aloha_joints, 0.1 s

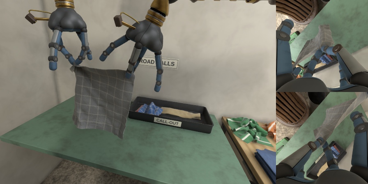R joints 52 87 -94 142 85 -68 90, 431 -44 366, 0 39 -92, 100 1 1, 0, tips 0 -7 182, 116 0 177, 0 12 184, -116 0 177. L joints 61 89 -87 145 91 -89 -2, 430 186 388, 2 -7 -100, -7 99 -7, 0, tips 0 9 177, 116 0 177, 1 -11 176, -115 0 177. Torso joints 479. Base. Camera -42 -196 485, 90 22 -36, 26 -96 6
[1.064, 1.550, -1.516, 2.523, 1.592, -1.545, -0.036, 0.00, 0.000, 0.009, 0.177, 0.116, 0.000, 0.177, 0.001, -0.011, 0.176, -0.115, 0.000, 0.177, 0.906, 1.513, -1.633, 2.484, 1.476, -1.181, 1.571, 0.00, 0.000, -0.007, 0.182, 0.116, 0.000, 0.177, 0.000, 0.012, 0.184, -0.116, 0.000, 0.177, 0.479, 0.000, 0.000, 0.000]

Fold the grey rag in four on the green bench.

[1.054, 1.547, -1.542, 2.528, 1.581, -1.552, -0.011, 0.00, 0.000, 0.001, 0.173, 0.116, 0.000, 0.177, 0.000, -0.001, 0.171, -0.115, 0.000, 0.177, 0.860, 1.555, -1.609, 2.493, 1.502, -1.227, 1.629, 0.00, 0.000, 0.009, 0.173, 0.116, 0.000, 0.177, 0.000, -0.013, 0.171, -0.116, 0.000, 0.177, 0.479, 0.000, 0.000, 0.000]
